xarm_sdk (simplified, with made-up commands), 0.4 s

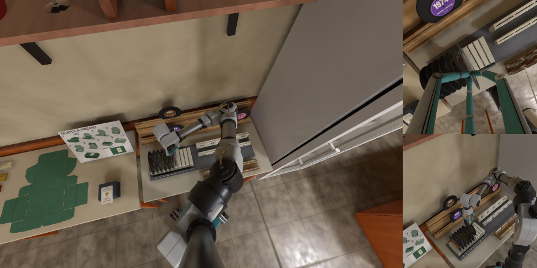R 402 -202 240, -2 -3 -100, -100 9 2, 0, tips 0 -5 198, 5 4 200, -4 1 199. Base. Head -49 64. Camera 15 -56 1270, 29 -32 -90, -75 -66 0
arm.set_servo_cartesian([402.5, -202.4, 240.4, 179.0, -1.6, -95.3])
arm.set_gripper_position(0)
arm.move_thumb(0.0, -5.0, 198.0)
arm.move_index(5.2, 3.9, 199.6)
arm.move_middle(-4.4, 1.5, 198.6)
base.move(0.0, 0.0, 0.0)
head.move(-48.7, 64.2)

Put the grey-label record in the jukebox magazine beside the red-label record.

arm.set_servo_cartesian([402.7, -199.1, 234.0, 178.5, -2.7, -91.5])
arm.set_gripper_position(112)
arm.move_thumb(0.0, 10.9, 191.5)
arm.move_index(-19.3, -11.3, 186.7)
arm.move_middle(18.1, -10.4, 186.9)
base.move(0.1, 0.2, 0.0)
head.move(-48.6, 64.2)
